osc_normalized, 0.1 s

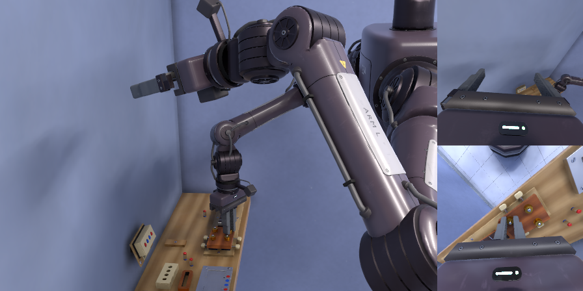R 450 -325 896, 0 0 -100, 54 84 0, 14. L 472 194 1429, 80 -53 -29, -54 -84 5, 110. Base. Camera 260 1003 1592, 15 -94 -31, -99 -15 -3

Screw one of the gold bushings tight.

[0.000, 0.000, 0.000, 0.000, 0.000, 0.000, 1.00, 0.001, 0.003, -0.001, 0.000, 0.000, 0.000, -1.00, 0.000, 0.000, 0.000]
